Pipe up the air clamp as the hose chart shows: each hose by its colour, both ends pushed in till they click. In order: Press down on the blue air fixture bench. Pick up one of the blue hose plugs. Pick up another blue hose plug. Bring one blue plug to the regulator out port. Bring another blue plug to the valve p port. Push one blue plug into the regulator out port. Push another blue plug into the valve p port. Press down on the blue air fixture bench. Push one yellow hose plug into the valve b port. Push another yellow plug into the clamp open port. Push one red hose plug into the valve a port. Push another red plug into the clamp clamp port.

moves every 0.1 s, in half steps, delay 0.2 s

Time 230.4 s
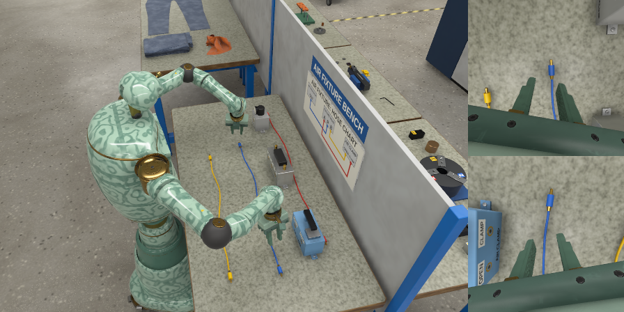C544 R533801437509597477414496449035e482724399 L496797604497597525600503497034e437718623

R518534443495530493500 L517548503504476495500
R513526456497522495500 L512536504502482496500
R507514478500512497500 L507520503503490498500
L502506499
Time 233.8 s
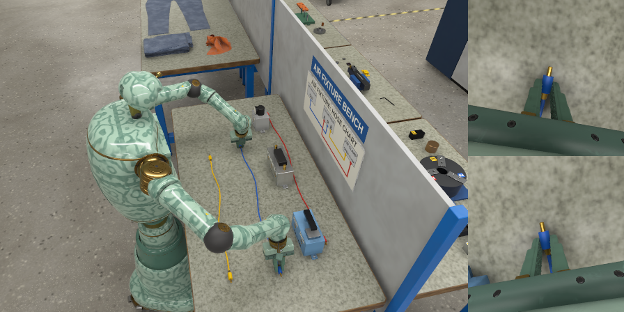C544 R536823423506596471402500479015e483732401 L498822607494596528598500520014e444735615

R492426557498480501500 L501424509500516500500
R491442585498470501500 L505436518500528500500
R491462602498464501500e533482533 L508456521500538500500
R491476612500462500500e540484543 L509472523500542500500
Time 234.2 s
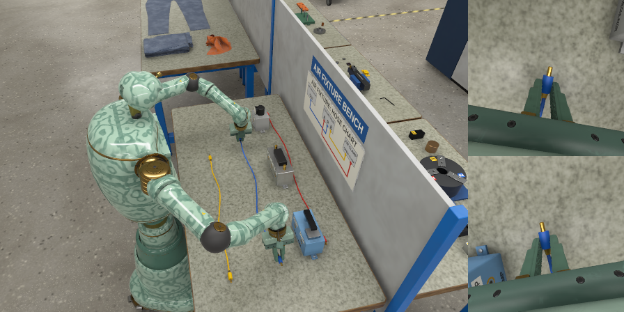C544 R535809429509596472404501472015e482728399 L499809608496596529599500514014e442727619

R490482615500462500500e540496550 L510480525500544500500
R489490613501462502500e542498556 L509486523500544500500
R489496613501460502500e542502563 L508492521500542500500
R489498613500460500500e540504567 L508500521500542500500
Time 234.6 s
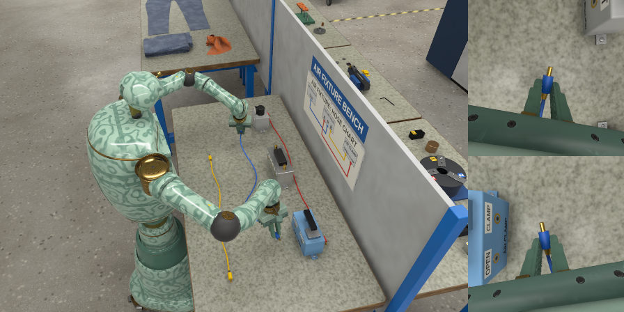C544 R534802452516595475415500447015e489725407 L501802613504596529599500484014e437724624

R490500615500460500500 L509500523499544498500
R489502613502460499500 L506502523499544498500
R488502614502460499500 L508502521502542499500
R489502613500460500500 L508502521502542499500
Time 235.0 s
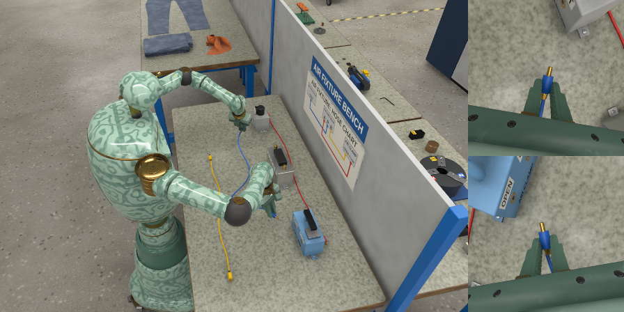C544 R532802476522595480435499424015e498725422 L503801617513596525589500453014e432725628

R489502613501460502500 L508504521500544500500
R488504614501460502500 L508504521499544498500
R488504614502460499500 L507504520499542498500
R489506613502460499500 L507506520500542500500
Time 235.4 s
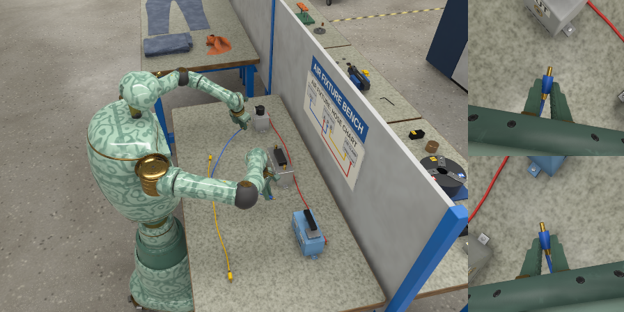C544 R529803501527596487460499408015e504726440 L504802622521596520569500428014e428728631

R488508611502462499500 L507506520500542500500
R488508604502464499500 L507508520502540499500
R490508590502468499500 L504508517502534499500
R492508572501474502500 L503508510500528500500
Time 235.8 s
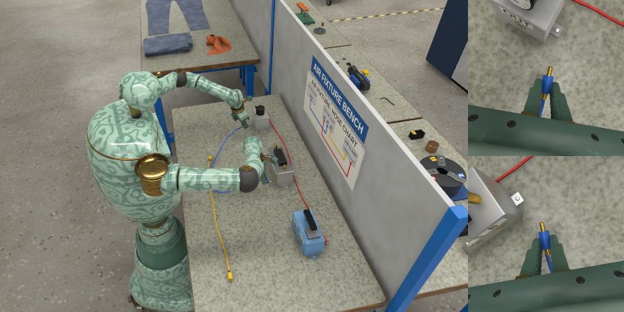C544 R527805526529596496489499401015e505728459 L506803626526596512543500410014e424731633

R495506555500480500500 L503506508500522500500
R496502530502490499500 L502502506499512498500
R499500508
L499498498
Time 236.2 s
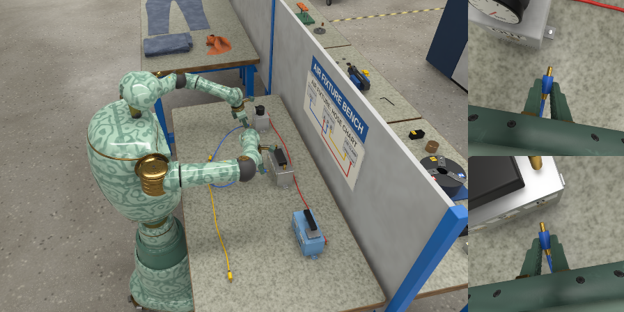C544 R525807542529596502509499400015e503730473 L507805630528596507522500403014e423733634

hold
hold
hold
hold
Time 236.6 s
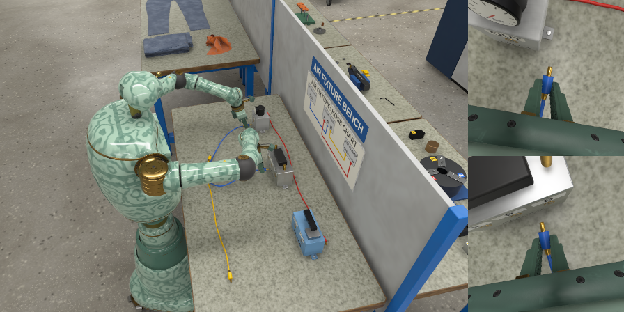C544 R525807543529596503510500400015e503730473 L507805630529595506521500402014e423734634

R500498497
hold
hold
hold
R494508519500494500500 L494508529e497498502
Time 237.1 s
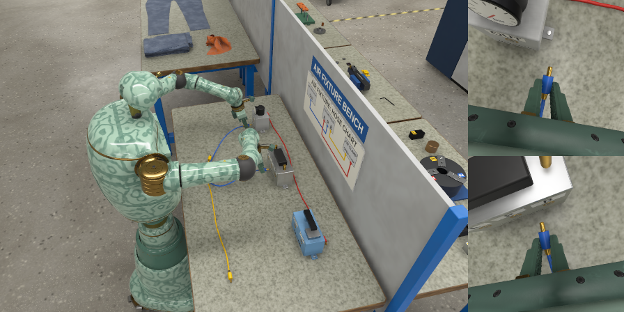C544 R525807543529596503510500400015e503730473 L507805630529596506521500402014e423734634

R489516537500488500500 L487518558501502502500
R487518544500488500500 L486520571
R489518540500488500500 L488520562
R497514527500492500500 L498514543
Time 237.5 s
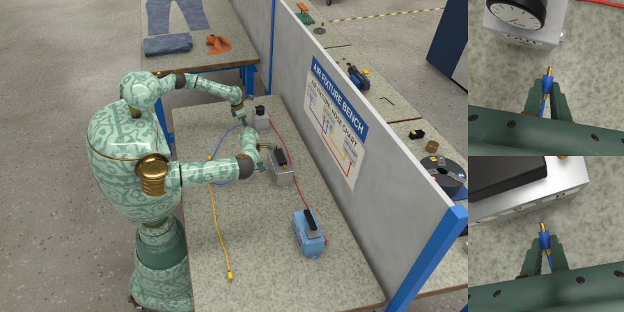C544 R524809548529596504515500401015e502732476 L506808638528596506520500402014e422734634

R506510515 L506510523
R512506506503498500500 L510504510
R511502502 L509502506
hold
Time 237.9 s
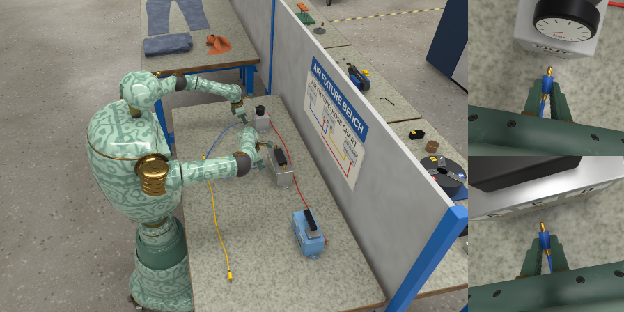C544 R524812553528596505520500402015e499734482 L506811646528596506520500402014e422737633

hold
hold
hold
L500498500
hold
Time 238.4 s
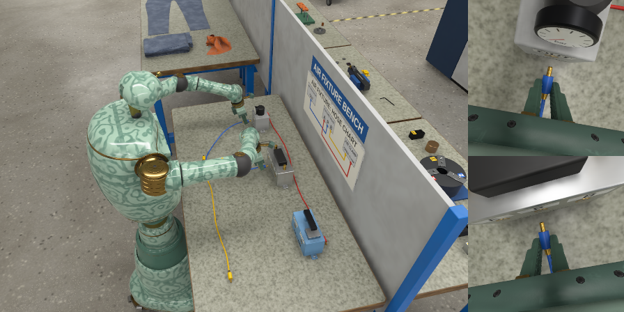C544 R525812554528596506520500402015e499735482 L507811647528596506520500402014e423737633

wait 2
R509498499 L506498501
R518498497 L512496504
R519500499 L515498504
R514502500 L515500504
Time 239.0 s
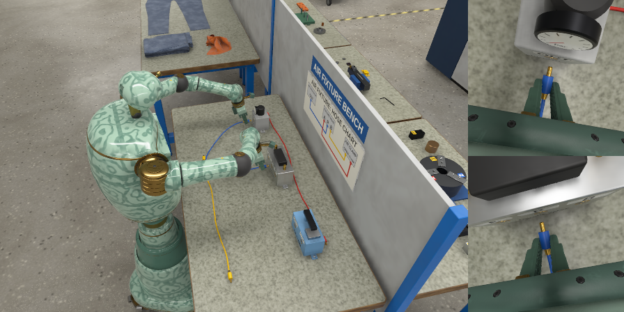C544 R526812553528596506520500402015e499735482 L508811647528596506520500402014e424737632

R511502502 L512502504
R511502502 L511502502
R514502502 L512502504
R517500503499500498500 L517502503500500497500
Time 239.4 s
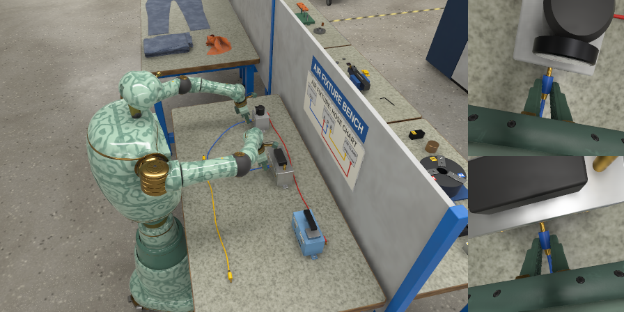C544 R530813554528596506520500402015e499735483 L511811648528596506520500402015e428738629

L517502503
R514502502 L511502502
hold
hold
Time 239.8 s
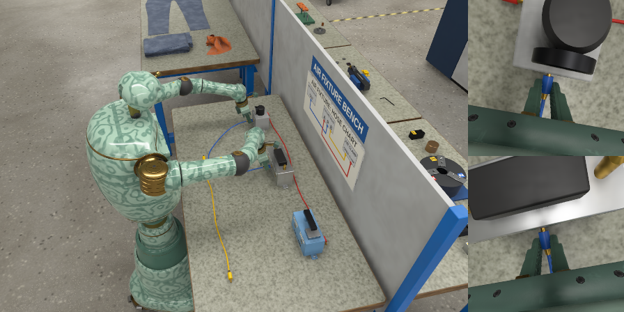C544 R531813554528596506520500402015e498736485 L512811648529596506520500402014e430739627

R511502502500500497500 L511502502
R517502503 L517502503500500497500
R522502504502500496500 L522504504
R528502505 L528504505501498494500
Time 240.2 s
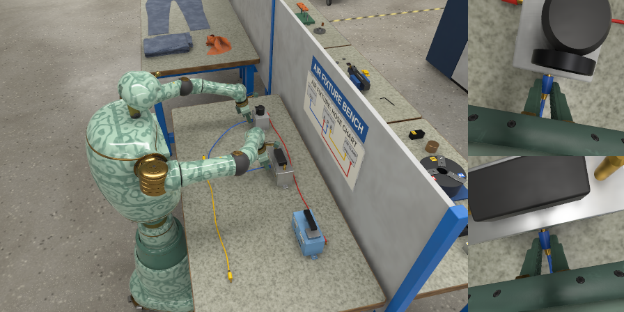C544 R531813554529596506520500402015e498736485 L513811648529596506520500402014e431739627

R531502505501498494500 L530504504
R531504505 L527504503501500494500
R529504506501500494500 L528504505
L531504505
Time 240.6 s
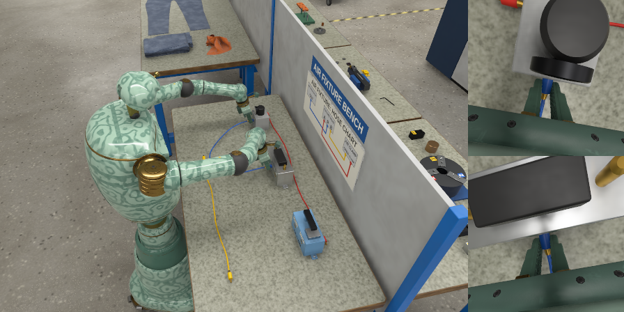C544 R533813554529595506521500402015e497736486 L514811649529595506520500402014e433740625

hold
hold
hold
R518502504502500496500e503506490 L518502502501498494500
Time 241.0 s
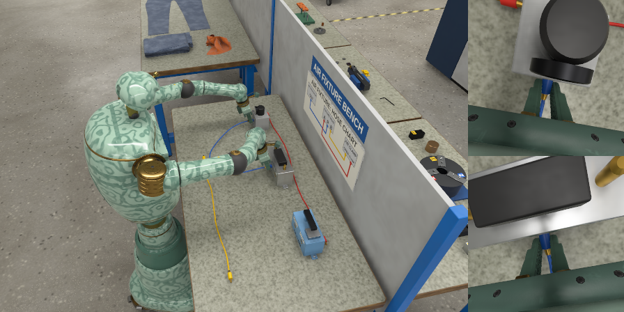C544 R533813554529595506520499402015e497737487 L514811649529596506520500402015e434741623

R508502501502500499500 L507502500500498497500
R500502500501500502500 L499502498499500498500
R496502498 L495502496500500500500
R496502498 L495502496
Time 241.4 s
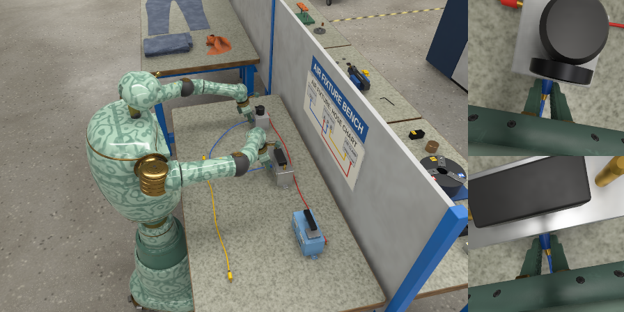C544 R533813554529596506520500402015e498737485 L514811649529596507520501402014e432740626

hold
hold
R500500497500500503519 L499498498498500501519
R500498497 L499496498
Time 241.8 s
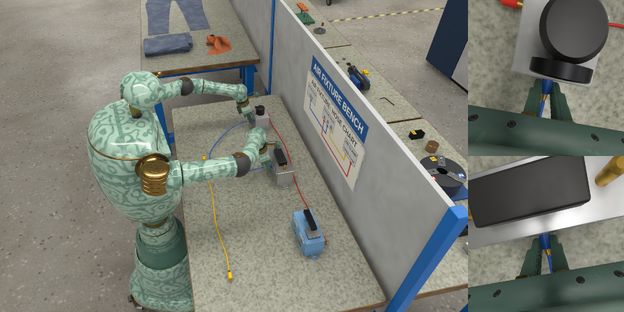C544 R533813554529595506520500402015e498737484 L514811649529595507521501402014e431739627

R493488497 L493486497
R484472494 L484476494
R472454488500504500500 L472458495500498500500e467466533
R464442477500510500500 L461444493500492500500
